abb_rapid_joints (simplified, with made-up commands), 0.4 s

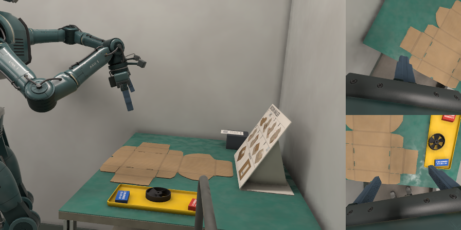R joints 46 35 -27 100 43 -109 32, 534 -277 1038, 30 -3 -95, -7 -100 1, 110. L joints 99 39 -108 88 78 -60 50, 605 198 1035, 43 -4 -90, -9 -100 0, 0. Torso joints 473. Base. Camera 377 -1543 1251, 24 95 -19, 97 -24 6
T_ROB_R: MoveAbsJ [46.2,35.2,-27.1,99.6,43.5,-109.2,32.3], v10, fine, tool0;
T_ROB_R: g_MoveTo 110.0;
T_ROB_L: MoveAbsJ [98.8,38.8,-107.6,88.0,77.8,-60.3,49.6], v10, fine, tool0;
T_ROB_L: g_MoveTo 0.0;
Set_torso [472.8];
Set_base [0.0,0.0,0.0];

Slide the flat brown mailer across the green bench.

T_ROB_R: MoveAbsJ [46.2,35.2,-27.1,99.7,43.5,-109.2,32.3], v150, fine, tool0;
Set_base [22.6,-66.2,4.9];
